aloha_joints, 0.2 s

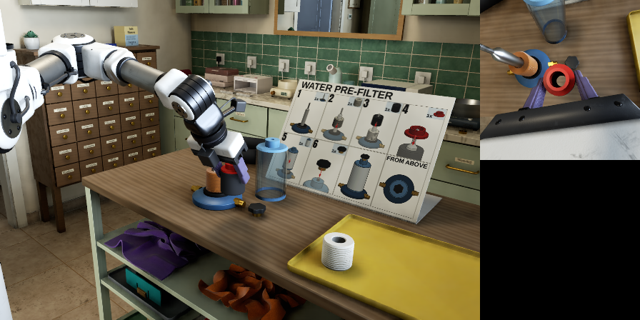R joints -28 100 92 135 118 87 -102, 626 -236 989, 55 -8 -83, -14 -99 0, 54. Torso joints 685. Camera -143 -632 1314, 85 42 -32, 44 -90 1
[-0.486, 1.744, 1.614, 2.355, 2.064, 1.521, -1.777, 0.50, 0.685]

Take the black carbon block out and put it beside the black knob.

[-0.410, 1.703, 1.699, 2.352, 2.143, 1.534, -1.856, 0.41, 0.685]
